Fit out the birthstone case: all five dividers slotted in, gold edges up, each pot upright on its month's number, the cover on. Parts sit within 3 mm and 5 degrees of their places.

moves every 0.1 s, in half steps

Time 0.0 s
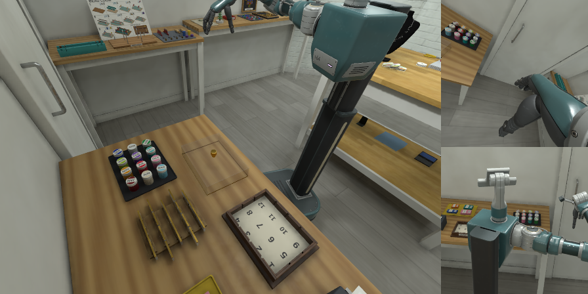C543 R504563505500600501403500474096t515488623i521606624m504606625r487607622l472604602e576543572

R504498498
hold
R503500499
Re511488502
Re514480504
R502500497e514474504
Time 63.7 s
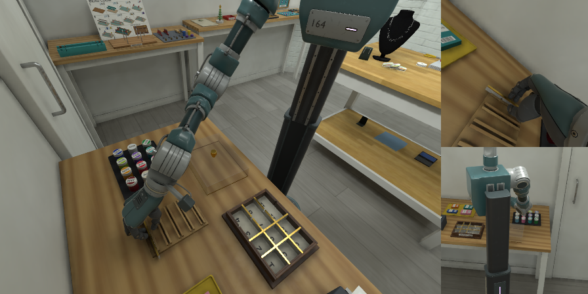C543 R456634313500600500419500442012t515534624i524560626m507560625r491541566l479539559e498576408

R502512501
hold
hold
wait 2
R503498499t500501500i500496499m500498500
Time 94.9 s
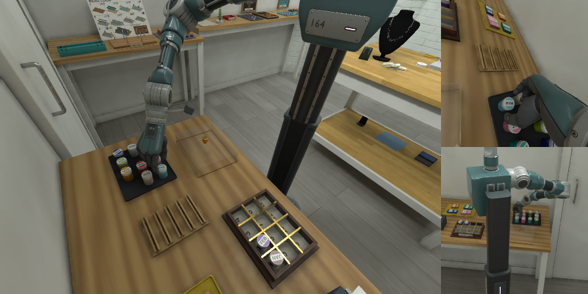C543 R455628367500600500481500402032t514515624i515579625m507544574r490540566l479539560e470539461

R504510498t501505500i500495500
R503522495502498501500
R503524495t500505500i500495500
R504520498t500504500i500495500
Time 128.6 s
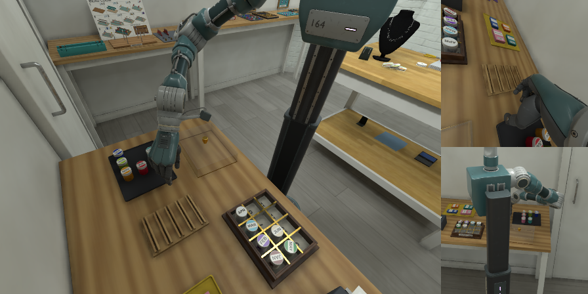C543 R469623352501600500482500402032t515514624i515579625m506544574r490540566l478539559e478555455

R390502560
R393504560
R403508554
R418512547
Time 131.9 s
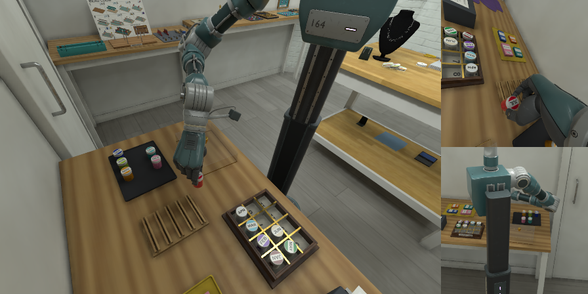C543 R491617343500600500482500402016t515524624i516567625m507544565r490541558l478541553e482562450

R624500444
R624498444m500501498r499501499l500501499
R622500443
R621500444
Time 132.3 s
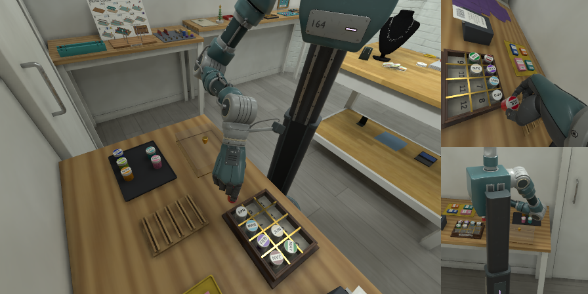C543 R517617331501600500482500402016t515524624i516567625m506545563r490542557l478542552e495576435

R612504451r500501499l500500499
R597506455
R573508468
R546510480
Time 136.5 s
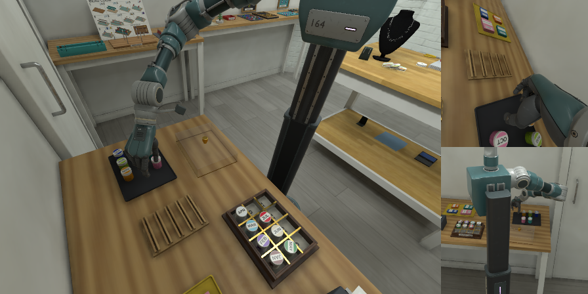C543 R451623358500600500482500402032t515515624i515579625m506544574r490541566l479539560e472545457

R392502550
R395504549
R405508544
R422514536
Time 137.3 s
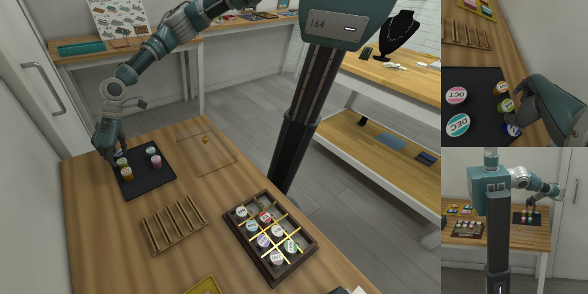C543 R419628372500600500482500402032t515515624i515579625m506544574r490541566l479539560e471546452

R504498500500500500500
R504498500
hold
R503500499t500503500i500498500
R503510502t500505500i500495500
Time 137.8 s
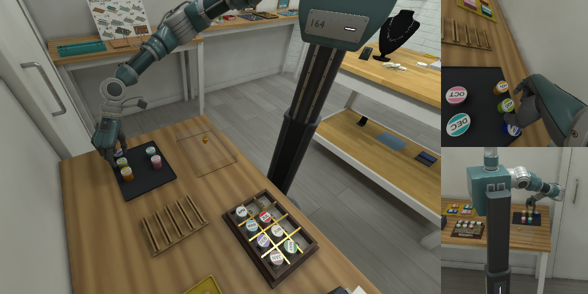C543 R419628373500600500482500402031t515515624i515578625m506544574r490541566l479539560e471546452

R503520502t500505500
R505524503t500504500i500496500
R504518500t500504500i500496500
R504510500t500504500i500496500
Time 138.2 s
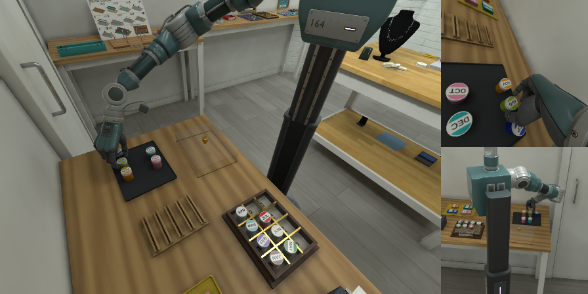C543 R419632373500600500482500402024t515520624i515573625m506544574r490541566l479539560e472549450

Rt500504500i500496500
Rt500504500i500496500
Rt500504500i500496500
Rt500501500i500499500
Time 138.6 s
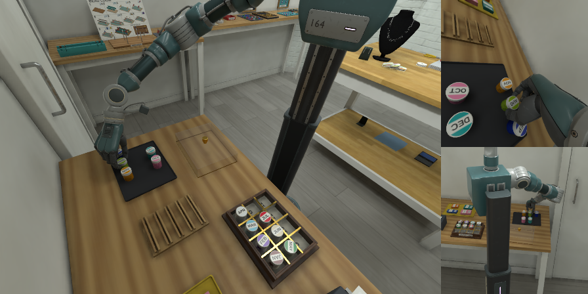C543 R419633373500600500482500402018t515524625i516569625m507544574r490541566l479539560e472550450

R502494501t500504499i500497499
R502470501t500508498i500493498m500500497r500500498l501501498
R506444499t500510498i501490498r500500497
R523434493t500510498i501490498m500500497l501500497
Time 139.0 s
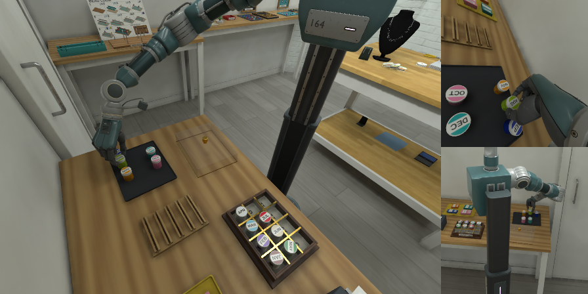C543 R419628373500600500482500402016t515525624i515568625m507544572r490541564l479540558e471546453

R549440484m500500497r500500497l500500497e486454529
R580454471t501511498i501490498m500500497r500500497
R607468459i501489497m500500497l500500498
R623482456m500500497r500500497l501501498
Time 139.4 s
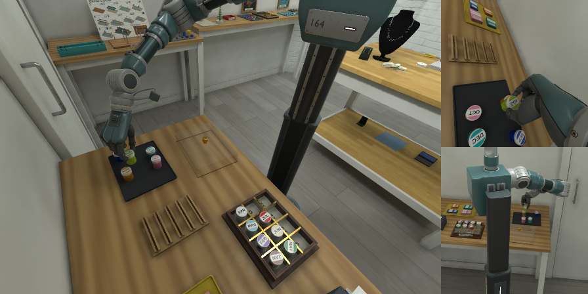C543 R434618367500600500482500402015t515526624i515568625m507544568r490541561l479540555e469537459

R626488455m500500497l501501498
R626496455t501511497m500500497r500501497l500501498
R626498455
R625498454m500501497l500501498
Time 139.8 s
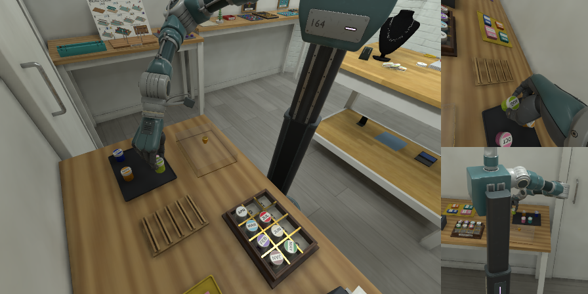C543 R457617359500600500483500402016t515525624i515568625m507544565r491541558l479541553e471542459

R625500457r499501498
R625500457
R625498457
R625498454
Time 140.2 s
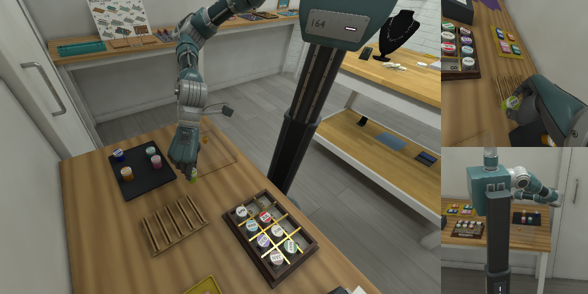C543 R487617348500600500482500402016t515525624i515568625m507545563r490542556l479542551e478556452

R626500455
R626500455
R624502458502500501500
R614504459
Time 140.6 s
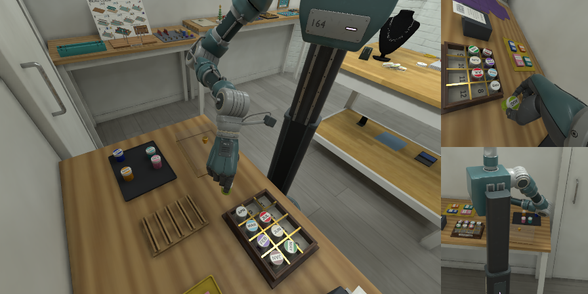C543 R510617339500600500482500402016t515525624i515568625m507545563r490542556l479542551e490572440

R601506465
R573510475e538528463
R547512485
R523508493
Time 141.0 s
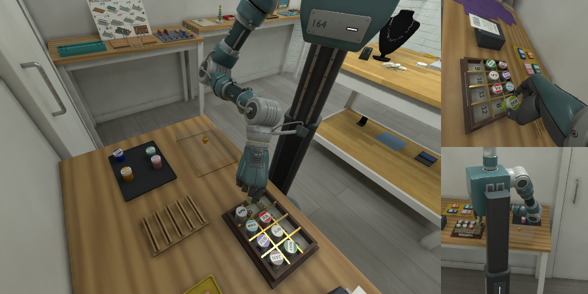C543 R529619332500600500482500402016t515525624i515568625m507545563r490542556l479542551e500579431

hold
hold
hold
R504516500
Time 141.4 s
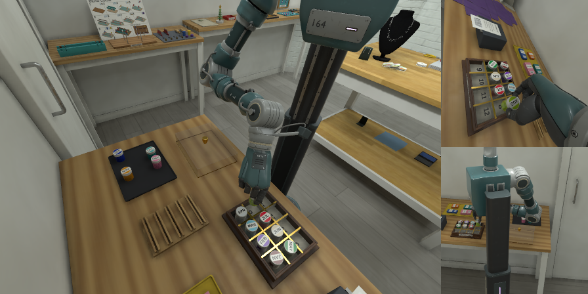C543 R530619332500600500482500402016t515525624i515568625m507545563r490542556l479542551e500580431

R506536502
R508548503
R506546502
R504538500
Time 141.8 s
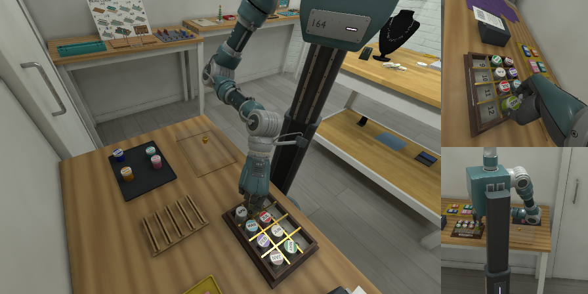C543 R531627332500600500482500402016t515525624i515568625m507545563r490542556l479542551e503581432

R502526501
R502514501
hold
hold
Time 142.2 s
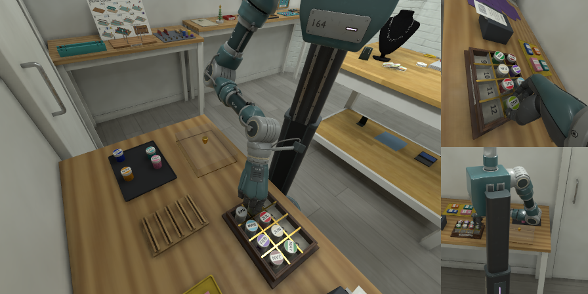C543 R531632332500600500482500402016t515525624i515568625m507545563r490542556l479542551e504581433

hold
R503500499t500506499i501495499
Rt499500500i500499500
Rt500499500i500501500
Rt500498500i500502500
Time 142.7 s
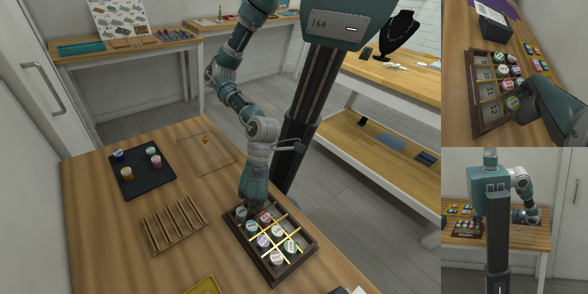C543 R531632332500600500482500402018t515524624i515569625m507545563r490542556l479542551e504582433

Rt500498500i500502500
R502498501t500498500i500503500
R499482502t500492500i500508500m500499504r500500503l500500502
R490464505i500508500m500499506r500499503l500499503
R460458517m500500507r500498507l501498506
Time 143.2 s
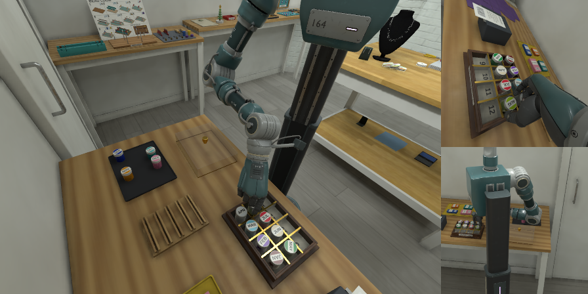C543 R530628332500600500482500402028t515517624i515576625m507544566r490542558l478541553e502581433

R432466532m500500506l501498505
R406478542i500501500m499500505l500500503e431448553
R394488546498502499500m499499504r500500502l500500502e429438559
R389494548r500500502l500500502
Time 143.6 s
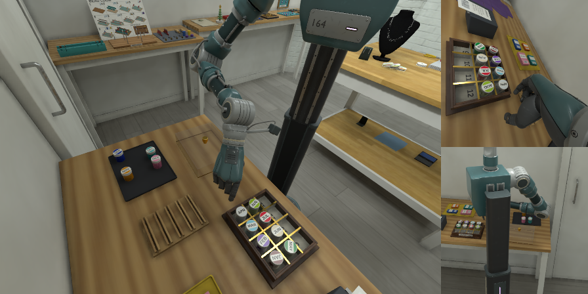C543 R511623340500600500482500402031t515515624i515579625m506544573r490540563l478540558e489571443

R389498550500502500500m500500501r500500502
R388500549500504500500r500500502
R388500549
R388500549500502500500
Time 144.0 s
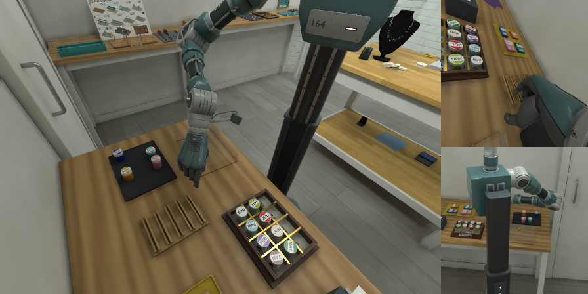C543 R487623351501600499480499402032t515515624i515579625m506543574r490540566l478539559e479556455

R388500549500504500500
R389500548
R390498549
R389498550502502501500
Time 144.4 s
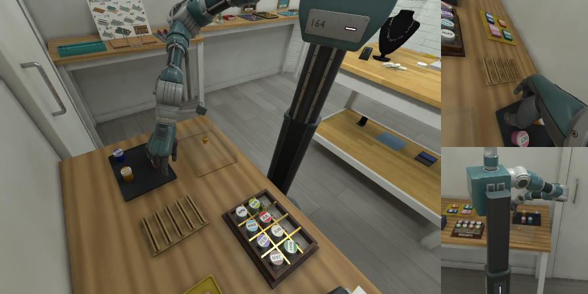C543 R462623361501600499478500402032t515515624i515579625m506543574r490540566l478539559e472542460

R389500550502504501500
R390500549500504500500
R390500549
R390500549499504502500
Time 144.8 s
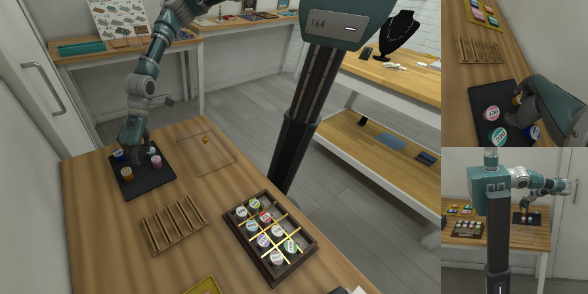C543 R437623372501600500476500403032t515515624i515579625m506543574r490540566l478539559e468534461

R393504548
R405510544
R422514536500500500500
R449518524500500500500
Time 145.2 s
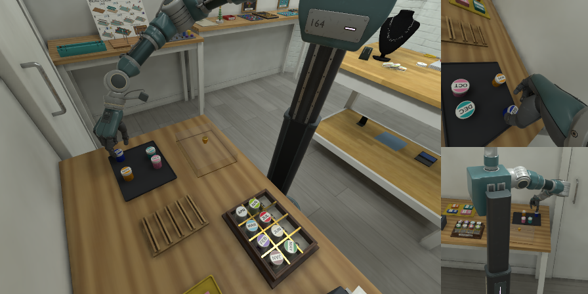C543 R416626382501600500474500403032t515515624i515579625m506543574r490540566l478539559e469539458

R470518514
R488512507
hold
hold
R504498500
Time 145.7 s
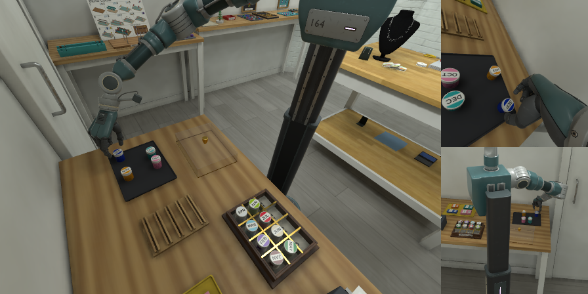C543 R411628383501600499474500403032t515515624i515579625m506543574r490540566l478539559e470542455

hold
Re507514497
Re514526497
Re518534497
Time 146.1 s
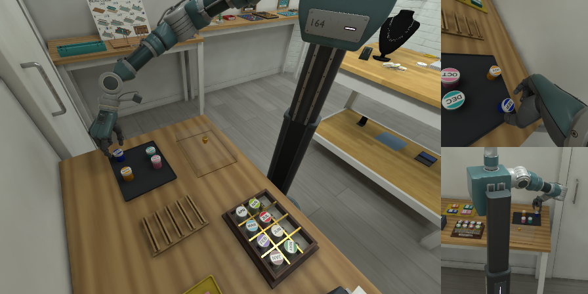C543 R411628383500600500474500403032t515515624i515579625m506543574r490540566l478539559e471545455

Re519536496
R504500500e520538494
Re521538490
Re523538486
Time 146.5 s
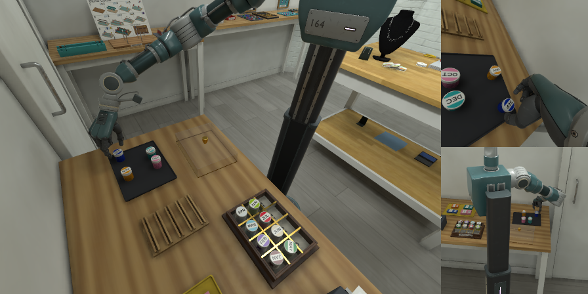C543 R411628383500600500474500403032t515515624i515579625m506543574r490540566l478539559e475552455

R506498502e524538485
Re524540482
R504500500500500500500e520536480
Re511522483
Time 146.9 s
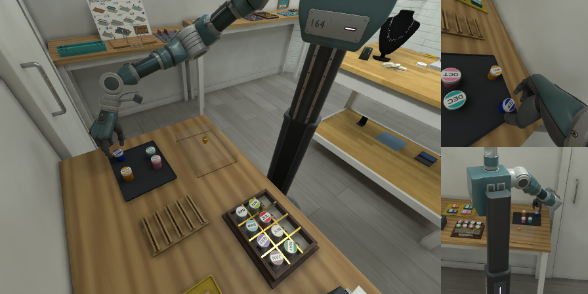C543 R411629383500600499474499403032t515515624i515579625m506543574r490540566l478539559e480560452

hold
R504496500500500500500
hold
hold
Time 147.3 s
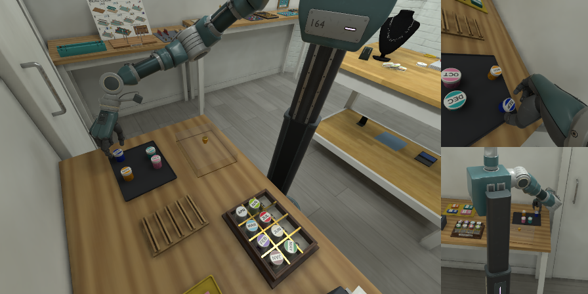C543 R411628383500600499474500403032t515515624i515579625m506543574r490540566l478539559e481561452

R502508501t500504500i500496500
R502516501t500505500i500495500
R503520499
R503516499t500504500i500495500
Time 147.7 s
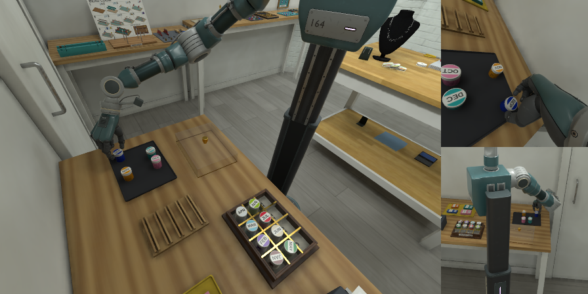C543 R411632383501600500474500403025t515519624i515575625m506543574r490540566l478539559e481562450

R504510500t500504500i500496500
R504502500t500504500i500496500
Rt500504500i500496500
Rt500504500i500496500
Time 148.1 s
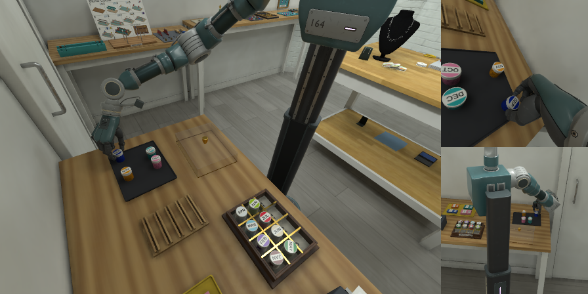C543 R411633383500600499474500403019t515523624i515571625m506543574r490540566l478539559e482562449

Rt500504500i500496500
R503494499t501500500i500499500
R506470499t500504499i500496499r500500499
R512444496t501508498i501491498m500500497r500500497l501500498
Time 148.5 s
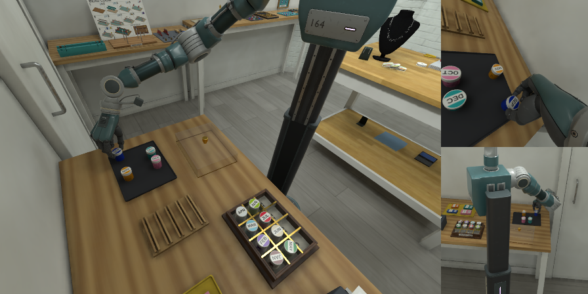C543 R411631383500600499474500403018t515524625i515569625m506543574r490540566l478539559e481561450

R537432483t500512497i501489497
R567436469502500501500m500500497r500500497l501500497
R595452456i501489498m500500497r500500497
R610470447t501511498m500500497l501500498
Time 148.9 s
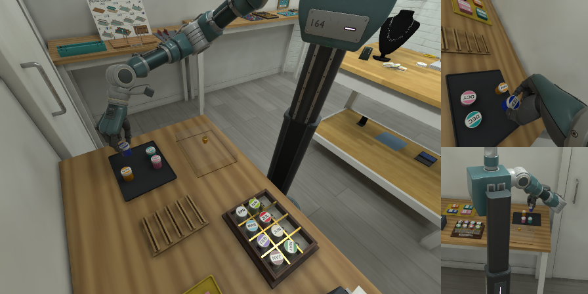C543 R424619377500600500474500403015t515526624i515568625m506544570r490540562l479540556e483558461

R619484441m500500497r500500497l500500498
R620492439i502489497m500500497l500500498
R620496439
R621498440m500500497r500501497l500501498e538544482
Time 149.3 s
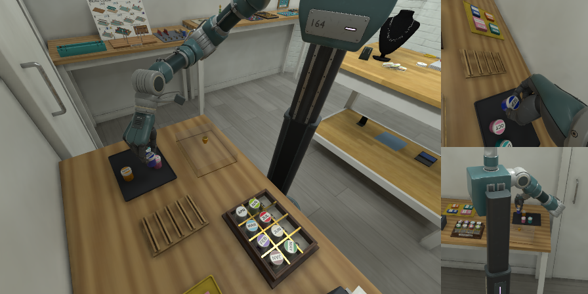C543 R452617362500600500474500403015t515525624i516568625m506544566r490540560l479540554e488563462

R621498440
R621498440
R619498441m500501498r500501499l500501498
R619500441
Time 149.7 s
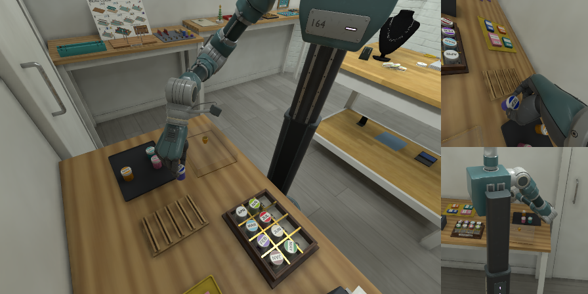C543 R477617350500600500474500403016t515525624i516568625m506544564r490541557l478541552e498573455

R620498439
R621498440r499501499
R620498442
R620498442
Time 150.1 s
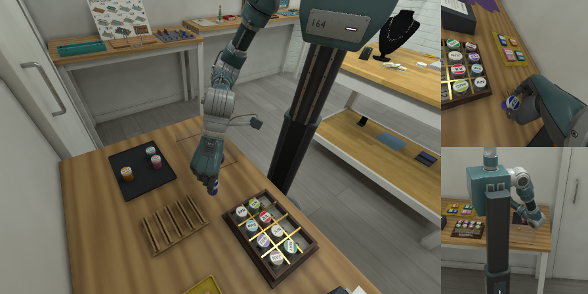C543 R502616337500600500474500404016t515525624i516568625m506545563r490542556l478541551e510583443

R620498442
R621498440
R621498440e550516432
R621498440e509502427
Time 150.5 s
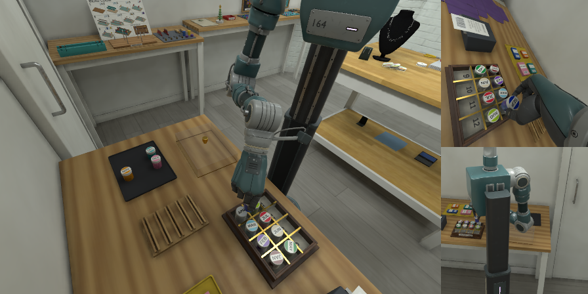C543 R525616325500600500474500404016t515525624i516568625m506545563r490542556l478541551e523588429

R619498441e482492417
R615502443e494490413
R609504449e530494424
R597506455
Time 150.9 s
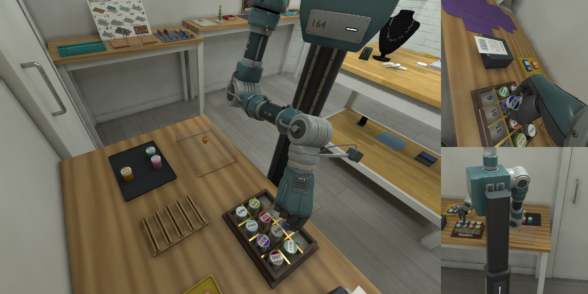C543 R551617312500600500473500404016t515525624i516568625m506545563r490542556l478541551e524587412

R575508468
R548510481
R521508490
hold
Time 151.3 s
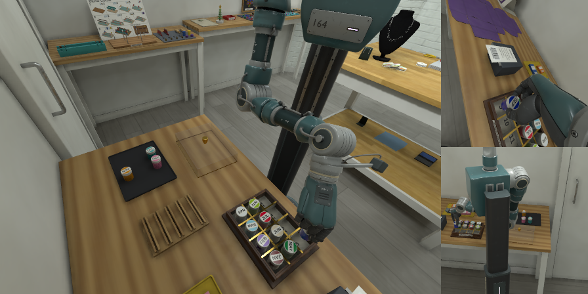C543 R560619307501600500474500404016t515525624i516568625m506545563r490542556l478541551e532587406

R502498501
hold
Rt502512497r500501499
hold
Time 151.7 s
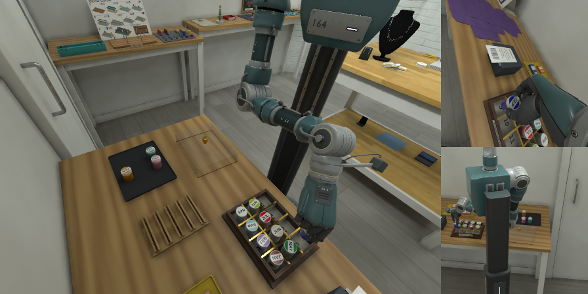C543 R560619308501600500474500404016t515525624i516568625m506545563r490542556l478541551e532587406

R501510503501498503500
R498528506
R498542506
R500550504
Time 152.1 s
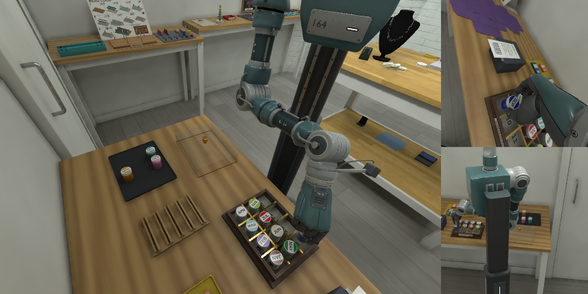C543 R559625308500600500475500403016t516526624i516568625m506545563r490543556l478541551e532587407

R501546503
R502534501
R502520501
hold
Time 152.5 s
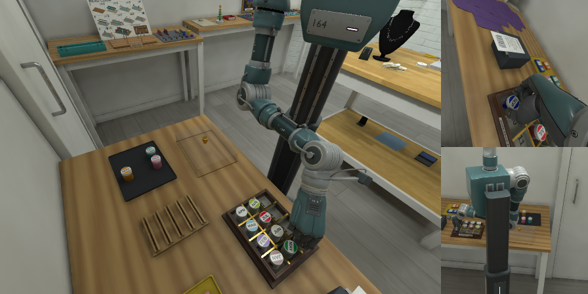C543 R559632308500600500474500403016t516526624i516568625m506545563r490543556l478541551e532588408

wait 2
R502500501
Rt501508498i501492498
Rt500503500i500497500
R502502501t500499500i500501500
Rt500499500i500501500
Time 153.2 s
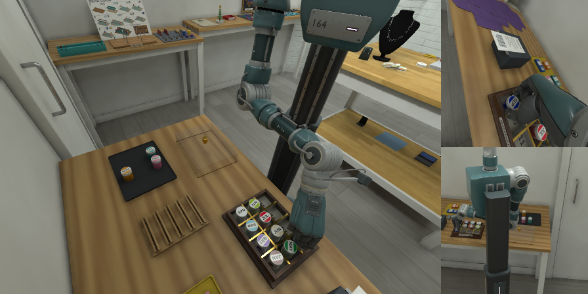C543 R559632308500600500474500403018t515524625i515570625m506545563r490543556l478541551e533588409

Rt500498500i500502500
Rt500498500i500502500
R502496501t500494500i500506500m500500502r500499501l500499501
R499480502t500491500i500508500m500499506r500499502
R490462508r500500505l501498505
